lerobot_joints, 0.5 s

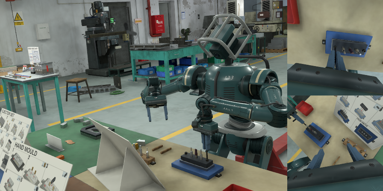R joints 47 59 -31 130 -99 81 8, 421 -173 208, 39 48 -79, 77 -64 -1, 74. L joints 78 37 -76 108 83 -100 63, 429 130 127, -1 1 -100, -11 -99 -1, 5. Torso joints 381. Base. Camera 1513 945 703, -65 -72 -23, -73 68 -9
{"right_j1.pos": 46.9, "right_j2.pos": 58.5, "right_j3.pos": -31.2, "right_j4.pos": 129.6, "right_j5.pos": -99.4, "right_j6.pos": 80.8, "right_j7.pos": 8.0, "right_grip.pos": 67, "left_j1.pos": 78.2, "left_j2.pos": 36.6, "left_j3.pos": -75.6, "left_j4.pos": 107.5, "left_j5.pos": 83.2, "left_j6.pos": -100.3, "left_j7.pos": 62.8, "left_grip.pos": 5, "t1.pos": 380.6, "forward.pos": 0.0, "left.pos": 0.0, "turn_left.pos": 0.0}

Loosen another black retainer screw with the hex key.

{"right_j1.pos": 47.2, "right_j2.pos": 58.5, "right_j3.pos": -31.2, "right_j4.pos": 129.5, "right_j5.pos": -99.2, "right_j6.pos": 81.1, "right_j7.pos": 8.1, "right_grip.pos": 67, "left_j1.pos": 76.5, "left_j2.pos": 36.6, "left_j3.pos": -73.1, "left_j4.pos": 107.7, "left_j5.pos": 82.5, "left_j6.pos": -101.6, "left_j7.pos": 125.3, "left_grip.pos": 0, "t1.pos": 378.5, "forward.pos": -0.1, "left.pos": 0.0, "turn_left.pos": 0.0}
